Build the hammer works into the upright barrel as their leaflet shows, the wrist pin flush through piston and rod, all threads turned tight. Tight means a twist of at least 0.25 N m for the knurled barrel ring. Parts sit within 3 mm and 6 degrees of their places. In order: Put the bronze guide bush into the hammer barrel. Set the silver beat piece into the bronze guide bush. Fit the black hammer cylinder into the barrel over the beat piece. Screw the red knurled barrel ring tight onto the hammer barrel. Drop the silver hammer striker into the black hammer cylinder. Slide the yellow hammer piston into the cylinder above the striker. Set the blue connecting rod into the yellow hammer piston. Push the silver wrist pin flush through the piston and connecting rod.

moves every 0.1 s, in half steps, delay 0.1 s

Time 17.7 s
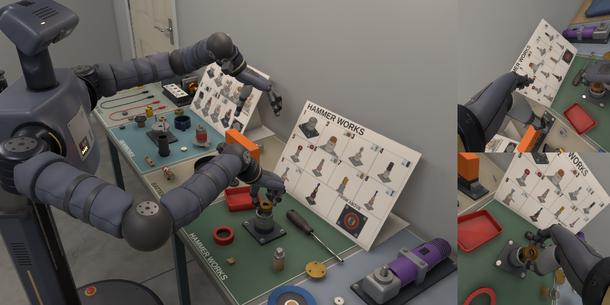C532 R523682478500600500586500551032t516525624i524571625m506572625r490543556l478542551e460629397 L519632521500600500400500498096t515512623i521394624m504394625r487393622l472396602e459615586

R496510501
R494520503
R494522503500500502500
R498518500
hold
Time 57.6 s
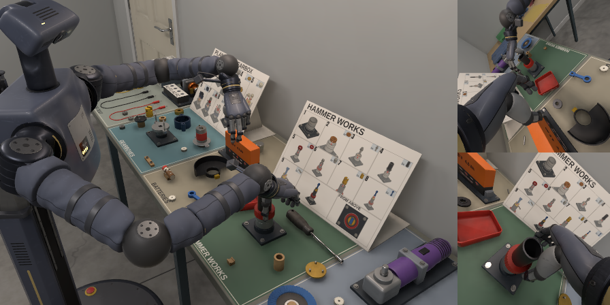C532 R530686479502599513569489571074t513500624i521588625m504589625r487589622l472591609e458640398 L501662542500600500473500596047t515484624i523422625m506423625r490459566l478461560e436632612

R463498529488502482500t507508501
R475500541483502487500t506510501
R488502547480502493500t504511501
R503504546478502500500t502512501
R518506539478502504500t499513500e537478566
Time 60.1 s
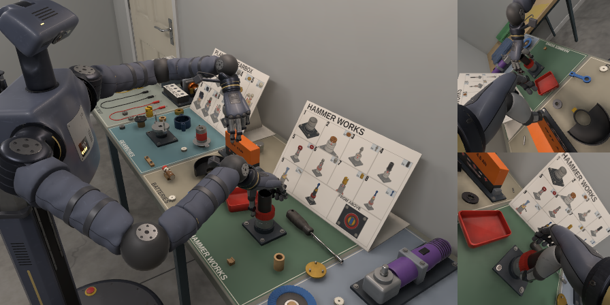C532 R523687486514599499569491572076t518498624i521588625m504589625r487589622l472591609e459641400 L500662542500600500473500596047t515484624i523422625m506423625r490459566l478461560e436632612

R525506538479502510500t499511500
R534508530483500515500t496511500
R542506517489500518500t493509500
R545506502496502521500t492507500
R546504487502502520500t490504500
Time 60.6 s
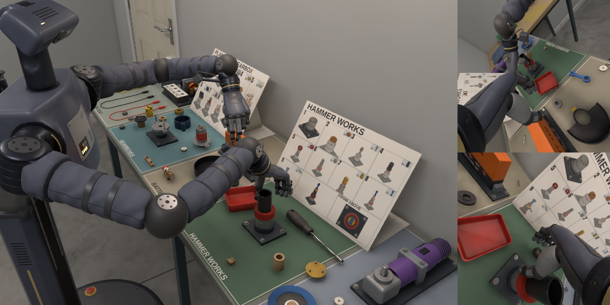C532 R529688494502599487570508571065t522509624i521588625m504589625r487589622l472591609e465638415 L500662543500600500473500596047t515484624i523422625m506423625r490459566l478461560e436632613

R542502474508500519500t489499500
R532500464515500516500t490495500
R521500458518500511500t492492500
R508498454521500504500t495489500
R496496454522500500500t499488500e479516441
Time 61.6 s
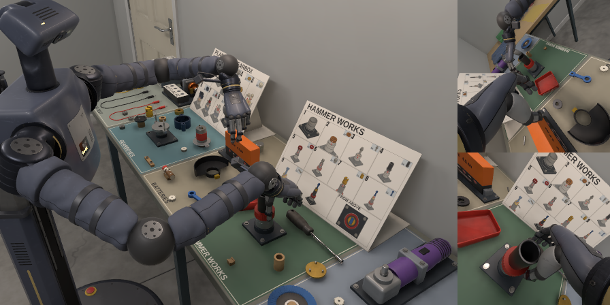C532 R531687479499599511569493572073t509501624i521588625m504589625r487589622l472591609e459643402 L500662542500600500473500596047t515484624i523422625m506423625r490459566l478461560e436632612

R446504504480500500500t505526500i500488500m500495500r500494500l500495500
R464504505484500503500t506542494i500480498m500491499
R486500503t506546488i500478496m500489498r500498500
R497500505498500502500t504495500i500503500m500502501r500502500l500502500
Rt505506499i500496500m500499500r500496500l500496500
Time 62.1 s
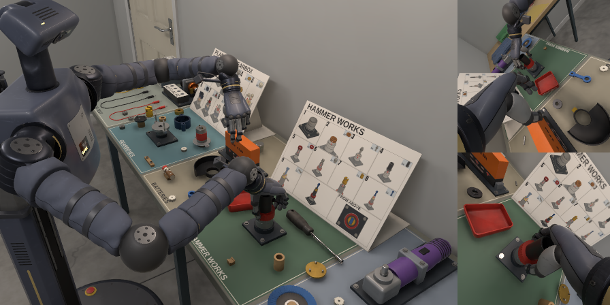C532 R522688478501600501570499572052t511516624i521583625m504582625r487583622l473585609e457642397 L500662542500600500473499596047t515484624i523422625m506423625r490459566l478461560e436632612

Rt506526494i500485498m500492499r500494500l500493500
Rt505546485i500475496m500487498l500494500
R500498502500500500500t506550480i499472494m500486497
Rt506550480i499472494m501485497r500498500l500499500
Ri499471493m501484496r500498500l500499500
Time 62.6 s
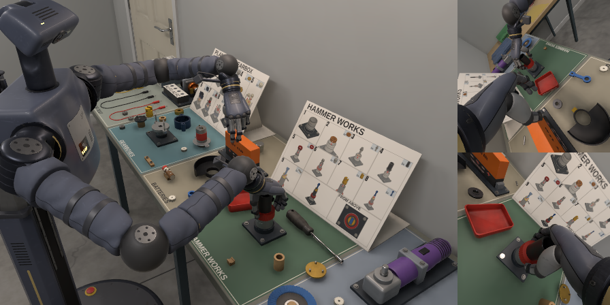C532 R522688479501600500570499572051t513516624i522582625m503582625r487577622l472579609e457642397 L500662542500600500473499596047t515484624i523422625m506423625r490459566l478461560e436632613

hold
Rt506549480i498471494
hold
R503500504500502500500
R503500504500516500500
R503500504500530500500
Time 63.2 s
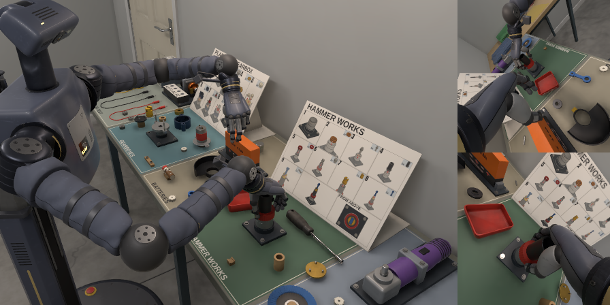C532 R522688479501600500573499568051t512517624i522582625m504582625r487575622l472578609e457642397 L500662542500600500473500596047t515484624i523422625m506423625r490459566l478461560e436632613

R505500503500538500500
R505498503500542500500e506498511
R507498503500542500500
R506500501500542500500
R506498501500542500500
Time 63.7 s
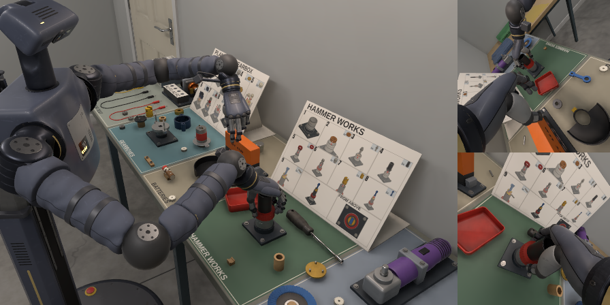C532 R522688479501600500591499542050t509517624i523581625m504582625r487576622l472578609e458643399 L500662542500600500473500596047t515484624i523422625m506423625r490459566l478461560e436632613

R506498501498540500500
R508500499498532500500t513549481m501483496
R508498499500522500500r500493498
R506498499500516500500
R506500499498516500500t512549480r500497500
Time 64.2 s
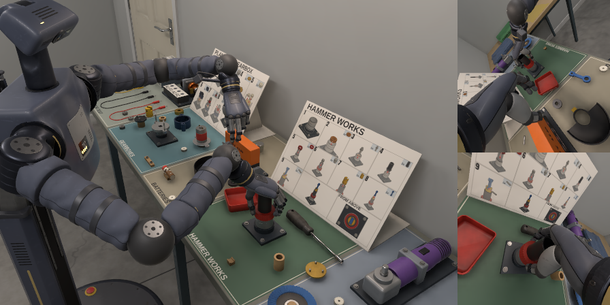C532 R522688479501600500599499516050t511516624i523581625m504582625r487573621l472578609e459645403 L500662543500600500473500596047t515484624i523422625m506423625r490459566l478461560e436632613

R506500501498516500500r500502501
R504500501500514500500i497471493r500504501
R504500501500514500500
R506500501500514500500t508550480r501499500
R506500499500514500500r501494499
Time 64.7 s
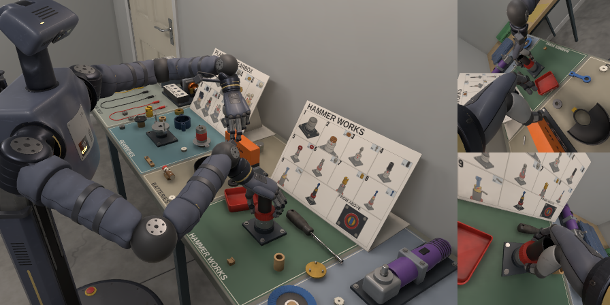C532 R522688479501600500600499504051t513516624i521581625m504581625r487576622l472578609e460645406 L500662542500600500473500596047t515484624i523422625m506423625r490459566l478461560e436632613

R506500499500514500500
R506500499498514500500r500502500e508494513
R506500499498516500500
R506500499500526500500
R506500499500536500500r500496499
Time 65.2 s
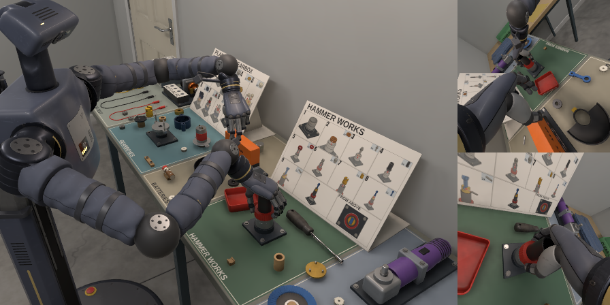C532 R522688479501600500600499491051t513516624i521581625m504581625r488575622l472578609e461645408 L500662543500600500473500596047t515484624i523422625m506423625r490459566l478461560e436632613

R506500499500542500500r500494499
R506500499498540500500r500497499
R506500497498532500500r500502500
R506500497500522500500
R506500497500516500500r500498500
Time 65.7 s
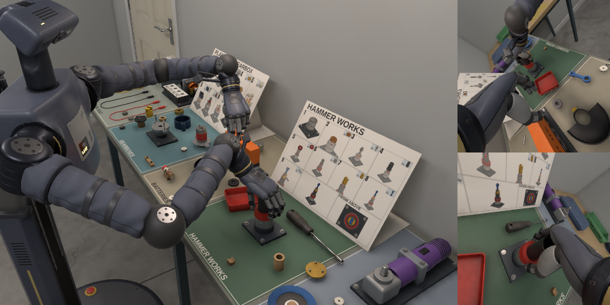C532 R522688480501600500592499461051t512516624i521581625m504582625r487574621l472578609e463647416 L500662543500600500473500596047t515484624i523422625m506423625r490459566l478461560e436632613

R506500497498514500500r500495499
R506500497498516500500
R506500497500518500500t508550480r500501500
R506500497500526500500e506494523
R505498495498534500500r501500500
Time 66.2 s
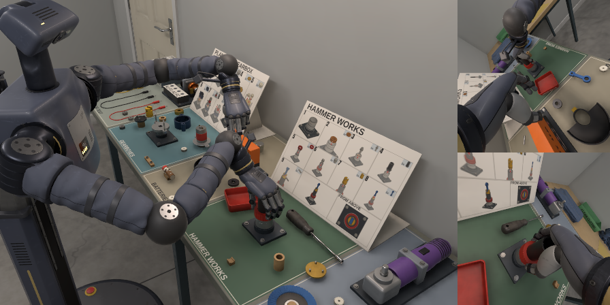C532 R523688480501600500586499448050t510516624i522581625m504582625r487574621l472578609e464647420 L500662543500600500473500596047t515484624i523422625m506423625r490459566l478461560e436632613

R505498493498530500500r501495499
R500500500500492500500
Rt517549481r500494499
hold
Rt513550480r500498500
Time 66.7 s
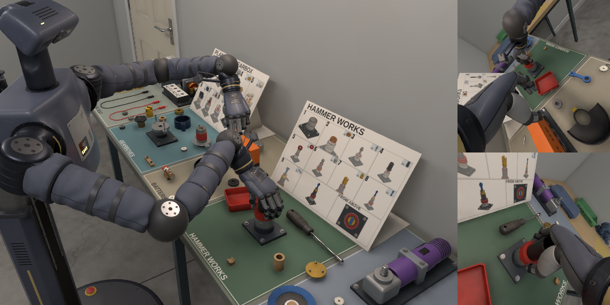C532 R523688480501600500583499445051t510516624i521581625m505582625r487573621l472578609e464647422 L500661542500600501473499596047t515484624i523422625m506423625r490459566l478461560e436632612

Rr500501500
R502500500500504500500
R506500497500512500500t514550480r500498500
R507500497500516502500r501495499
R507498497500514500500
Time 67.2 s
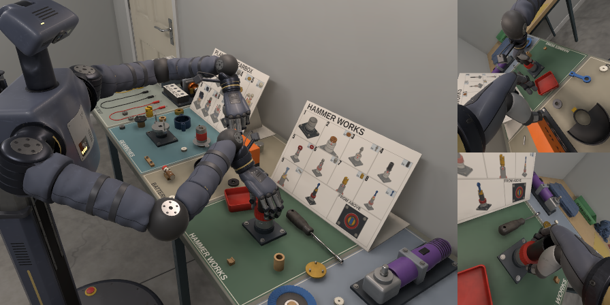C532 R523688480501600500581499441050t508516624i521581625m505582625r487574621l472578609e464647423 L500662542500600500473500596047t515484624i523422625m506423625r490459566l478461560e436632613

R505498495500508500500t517550480r500497500
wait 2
Rt518550479r500499500
hold
R500500500500500500500
Rt519550479
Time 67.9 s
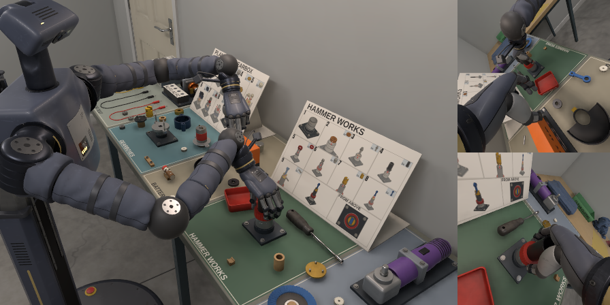C532 R523688480500600500580500439050t507516624i522581625m505582625r487574622l472578609e464647424 L500662543500600500473500596047t515484624i523422625m506423625r490459566l478461560e436632613

R502500500
hold
R500500500500500500500
hold
Rt519550479
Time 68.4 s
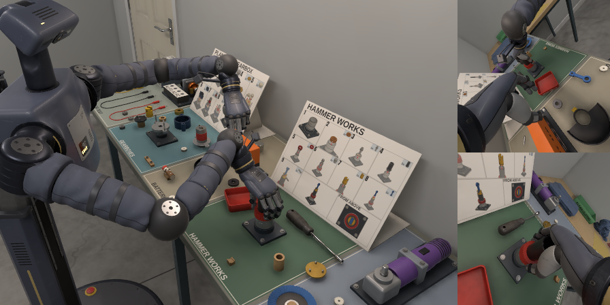C532 R523688480501600500581499442051t510516624i522581625m505582625r487574622l472578609e464647423 L500662542500600500473500596047t515484624i523422625m506423625r490459566l478461560e436632612

hold
Rt516544484i497475495m499485496r501500500
R504500499500508500500t507520497i498489499m500494499r501500500
R508498499500512500500t499500500i501500500m500501500r500501500l500501500
Rt499499500i501502500m500502500r499502500l500502500
Rt501499499i500504500m500503500r499503500l500504500
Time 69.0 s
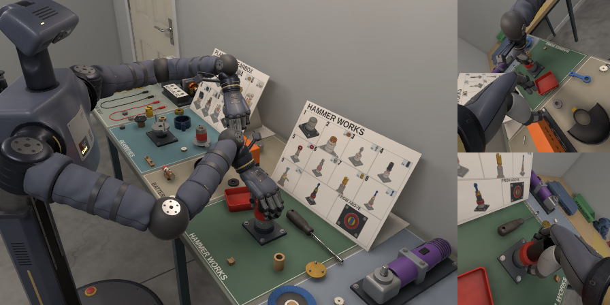C532 R523687480501600500579499439055t508512624i522582625m505583625r487575622l472579609e464647424 L500662543500600500473500596047t515484624i523422625m506423625r490459566l478461560e436632613

Rt502498499i500505500m500504500r500504500l500505500
Rt504489499i500510500m500510500r500511500l500510500
Rt506489500i499507500m499508500r501511500l501506500
Rt505493501i499502500m499503500
Rt503501501i499497500m499497500l500501499
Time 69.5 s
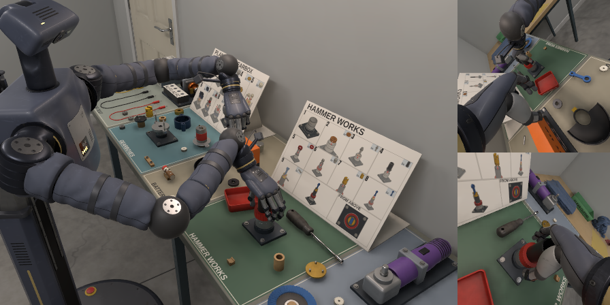C532 R524687479501600500578499438076t513502624i521592625m505593625r487587622l473588610e465647424 L500662543500600500473500596047t515484624i523422625m506423625r490459566l478461560e436632613

Rt501504501m500496500
Ri500498500m500497500
Rt500502500
hold
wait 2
L509502517500490500500t500499500
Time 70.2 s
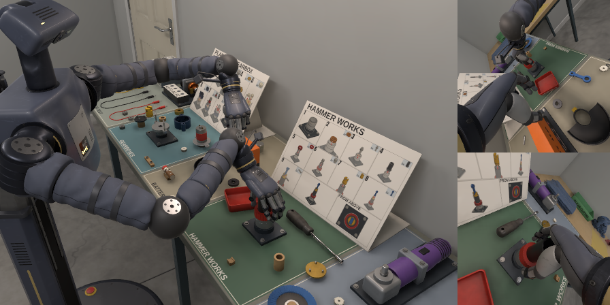C532 R524687479501600500578499438069t515505624i521589625m504589625r488588622l473587610e465647424 L500662543500600500473500596047t515484624i523422625m506423625r490459566l478461560e436632613

R500496498 L519506535500478500500t500491499i500504499m500503499r500500499l501500499
R500472500 L526510550500468500500t500497500i500502500m500502500r500500501l501500500
R500440500 L529512558500464500500t501491499i500505500m500505500r500500499l500500499
R497412494 L532512561500462500500t500503501i500500501m500500501r500500501l500500501
R495402483500498500500 L534512561500462500500
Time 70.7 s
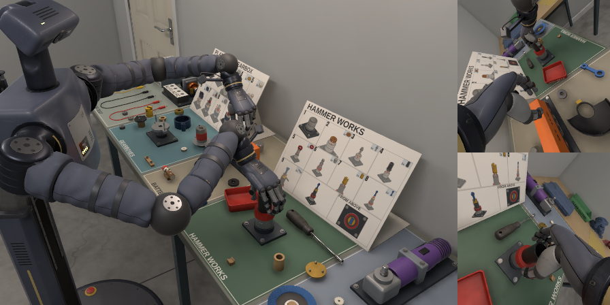C532 R524679479501600500578499438069t515505624i521588625m504589625r488588622l473587610e465645424 L506664554499600500451499587036t516477624i523426625m506426625r490459565l479461559e432632616

R486410456500488500500e504444446 L534512561500460498500
R476430427498476502500e489432398 L533512559500460498500
R470456402500472502500e471442375 L533512559502462500500
R466476392500470502500e452470373 L533512559502462500500
R463488391500470502500e436490376 L533512559500460500500
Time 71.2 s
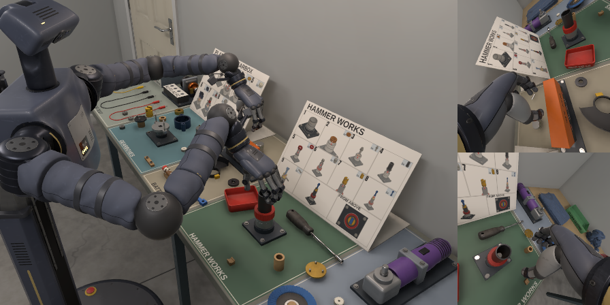C532 R518661462501600500588499452069t515505624i521588625m504589625r488588622l473587610e464630406 L515667570500600500423500564042t515482625i523425626m506425625r490459566l479461560e427631619

R464490393500470502500 L532516561500460500500
R464496393500470502500 L531522559502462498500
R464502393500470500500 L528532554502462498500
R466506394500472500500 L524544542500462500500
R468510402500474502500 L518556531500462500500
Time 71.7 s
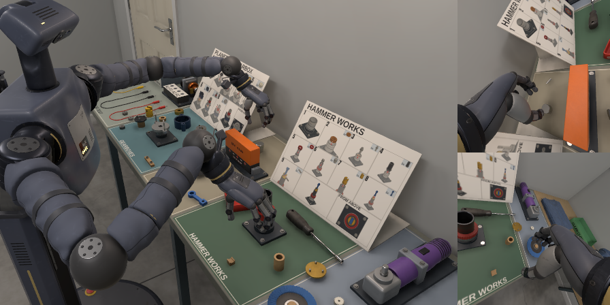C532 R508660434500600500598500478069t515505624i521588625m504589625r488588622l473587610e443629375 L524674585500600500405500533042t515482625i523425626m506425625r490459566l479461560e426632619

R475512419500478502500 L510564521500462500500
R481510441500484500500 L504562509502464498500e500512498
R490506469500492500500 L503552504502472498500
R496500491 L502536502500480500500
R500500500500500500500 L500522500500488500500
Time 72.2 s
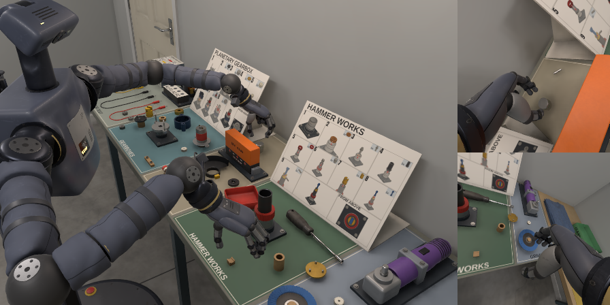C532 R503662418500600500600500493069t515505624i521588625m504589625r488588622l473587610e423627362 L526688589501600500400501503042t515482625i523425626m506425625r490459566l479461560e426636618

hold
R500500500
hold
hold
hold
L502518500
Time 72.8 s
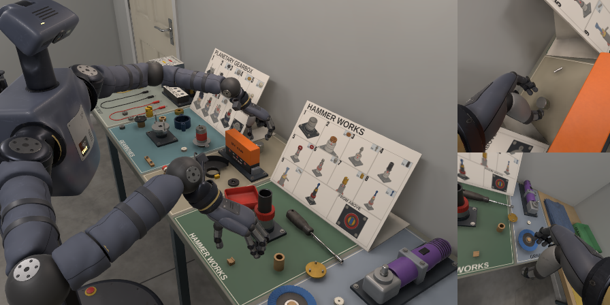C532 R503662418500600500600500493069t515505624i521588625m504589625r488588622l473587610e423627362 L526690589501600500400501499042t515482625i523425626m506425625r490459566l479461560e426637618

L502536498498500502500
L502540498
L502532500
L500518500
hold
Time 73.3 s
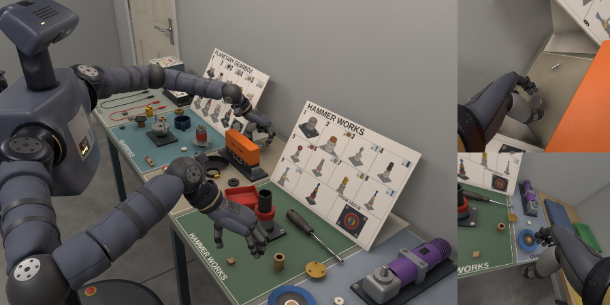C532 R503662418500600500600500493069t515505624i521588625m504589625r488588622l473587610e423627362 L526698589499600499400499499042t515482625i523425626m506425625r490459566l479461560e427640617

hold
Lt500495500i500506500m500504500
Lt500494500m500505500
Lt500494500i500507500m500505500
Lt500495500i500507500m500505500
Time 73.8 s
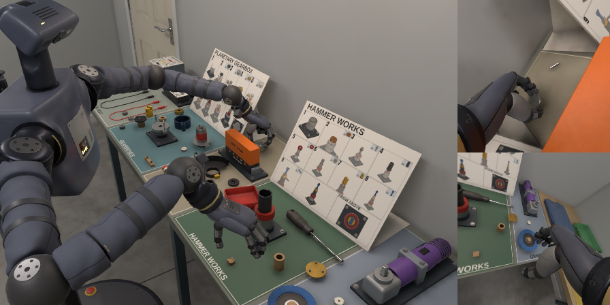C532 R503662418500600500600500493069t515505624i521588625m504589625r488588622l473587610e423627362 L526698589499600499400499499033t515477625i523430626m506429625r490459566l479461560e427640617

Lt500495500i500507500m500505500
Lt500499500i500507500m500505500
Lt500493498i500504498m500503498r500500499l500500499
Lt501481495i499508497m500507497r500500497l500500498
Lt503471490i498511495m500511495l501500497
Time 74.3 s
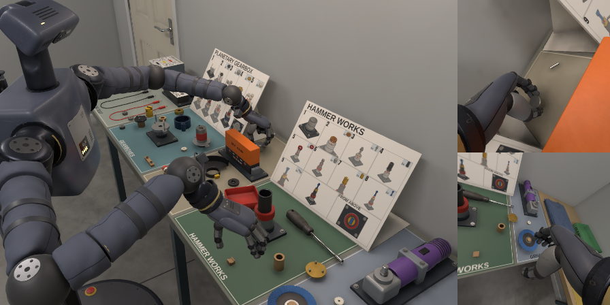C532 R503662418500600500600500493069t515505624i521588625m504589625r488588622l473587610e423627362 L526698589499600499400499499025t515475625i524436626m506433625r490459566l479461560e427640617

Lt503471489i498513495m500513495r500500497
Lt503471489i497514495m500514494r500500497l501499497
Lt503472490i497515495r500500497
Lr500500497l500500498
Lr500500497l500500498
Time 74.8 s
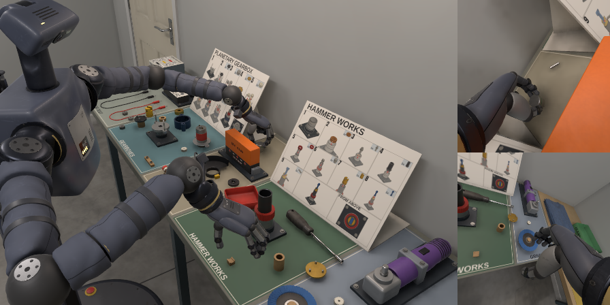C532 R503662418500600500600500493069t515505624i521588625m504589625r488588622l473587610e423627362 L526698589499600499400499499023t515473624i524436625m506433625r490460561l479460555e427640617

hold
L500494500m499514495r500499497l500499498
L500472500
L500442500500502500500
L500414500500512500500r499499499l500499499
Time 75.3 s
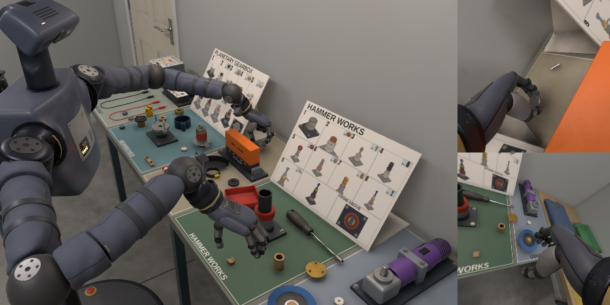C532 R503662418500600500600500493069t515505624i521588625m504589625r488588622l473587610e423627362 L526695589499600499400499499023t515473624i524436625m506433625r490459557l479460552e427639617

L499398496500524500500
L497394486500530500500
L498402468500530500500e510466500
L499422439500530500500e519474492
L498444413500532500500e531486482
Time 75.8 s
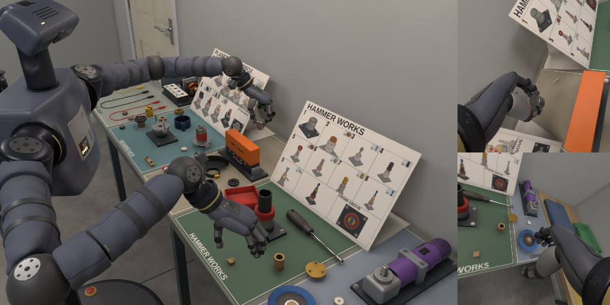C532 R503662418500600500600500493069t515505624i521588625m504589625r488588622l473587610e423627362 L526670584500600500402500521023t515473624i524436625m505433625r490458556l478459552e428631618

L497466399500532500500e534494477
L496478393500530500500
L496486393500530500500
L496488393500532500500
L496488393500532500500
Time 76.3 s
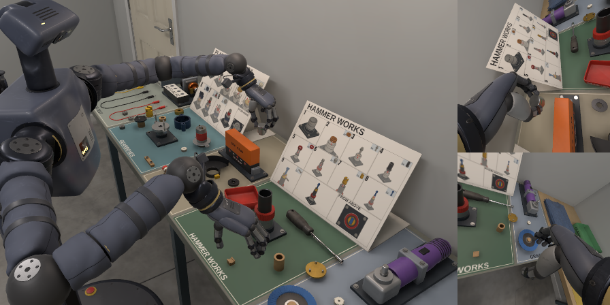C532 R503662418500600500600500493069t515505624i521588625m504589625r488588622l473587610e423627362 L525663557500600500413500549023t515473624i524436625m505433625r490458556l478459552e437630612

L496486393500530500500
L496486393498530500500
L496486393498530500500e545496447
L496488393500530500500e544492443
L496488393500532498500e545492437
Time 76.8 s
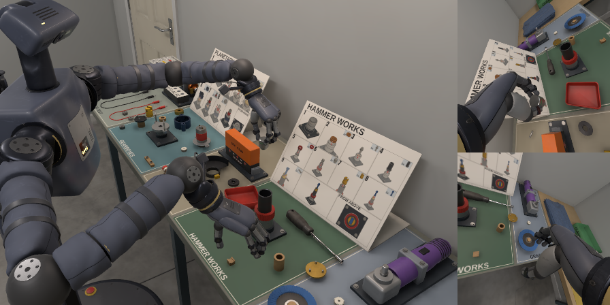C532 R503662418500600500600500493069t515505624i521588625m504589625r488588622l473587610e423627362 L524659526499600500432499573023t515473624i524436625m505433625r490458556l478459552e452630596

L496488391500532498500
L496488393500530500500
L494492393500530500500
L494498393498530500500
L495504397498530500500
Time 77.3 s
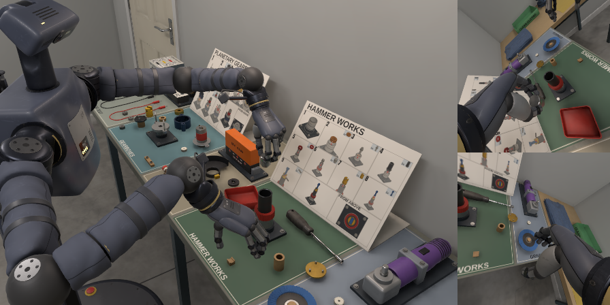C532 R503662418500600500600500493069t515505624i521588625m504589625r488588622l473587610e423627362 L523657500499600500453499588023t515473624i524436625m505433625r490458556l478459552e461629580

L497508405500528498500
L498510421500522498500e516494432
L498508443500516500500
L499502472
L499500492
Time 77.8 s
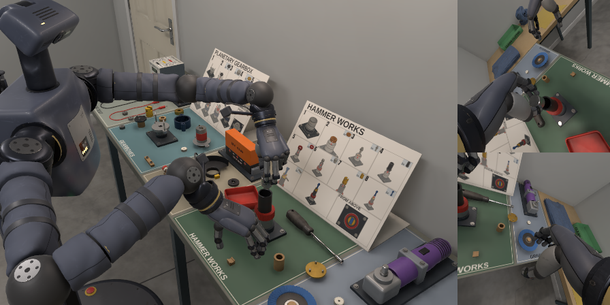C532 R503662418500600500600500493069t515505624i521588625m504589625r488588622l473587610e423627362 L523660479499600501473499596023t515473624i524436625m505433625r490458556l478459552e467628560

hold
hold
L496514501500500498500
L492530499
L492534501
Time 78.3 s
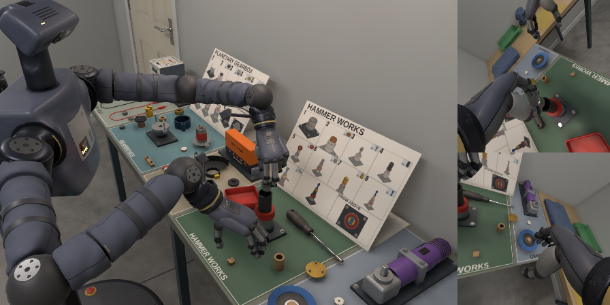C532 R503662418500600500600500493069t515505624i521588625m504589625r488588622l473587610e423627362 L522662478500600500473500596023t515473624i524436625m505433625r490458556l478459552e467629559

L496528503
L498522500
L498520500
L500512500
hold
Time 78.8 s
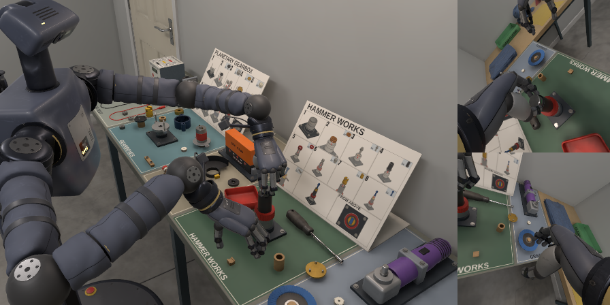C532 R503662418500600500600500493069t515505624i521588625m504589625r488588622l473587610e423627362 L522669479500600500473500596023t515473624i524437625m505433625r490458556l478459552e466634560

hold
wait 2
L498500500t501478493i498511497m500511496r500499499
Lt500493498i499504499m500504499r500499500
Lt500501500i500499500m500499500r500501500
L500500500t500502500i500498500m500498500r500501500
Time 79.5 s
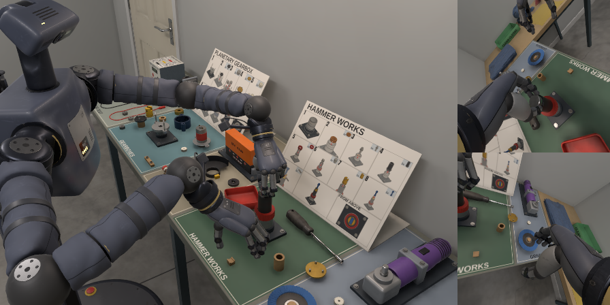C532 R503662418500600500600500493069t515505624i521588625m504589625r488588622l473587610e423627362 L522670479500600500473500596025t515474624i524436626m505433625r490457556l478459551e466634560

Lt500502500i500497500m500497500
Lt500505500i500493500m500494500r500500501l500501501
Lt500506500i500493500m501496500r500501504l500501504
L498496502500502500500t500504500l500501503
L494478513500508500500t500501500r500501506l501502503
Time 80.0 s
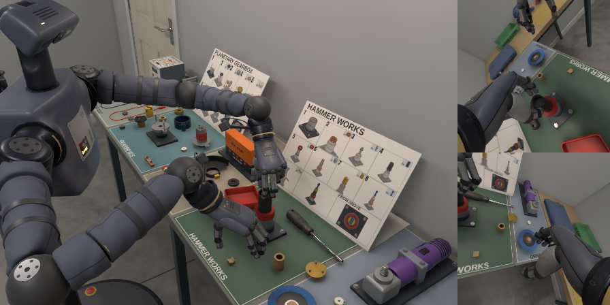C532 R503662418500600500600500493069t515505624i521588625m504589625r488588622l473587610e423627362 L522669479500600500473500596038t515480624i524428625m506427625r490459560l478460554e466634560

L489458530500516500500i500499500l501502503
L481462561500524500500r500500504l501501503
L471478587500530500500r500500502e484496568
L468492604r500500502l500500502
L467500608500500500500
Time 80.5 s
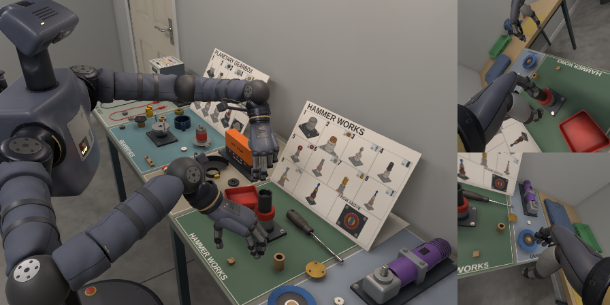C532 R503662418500600500600500493069t515505624i521588625m504589625r488588622l473587610e423627362 L517662493501600500491500600038t515480624i524427626m506427625r490460565l479462558e464632569

L465504606500482502500l500499501
L464504604500470502500
L464504604500464502500
L464506604500464500500e428498597
L466506604500464500500
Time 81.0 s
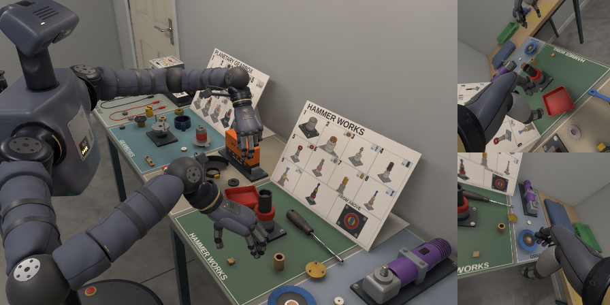C532 R503662418500600500600500493069t515505624i521588625m504589625r488588622l473587610e423627362 L508663521501600500469500595038t515480624i524427626m506427625r490460566l478461559e451636596

L466504604500464500500
L466504604500464502500
L467504606500464502500
L466504604500464500500
L464504604500462500500
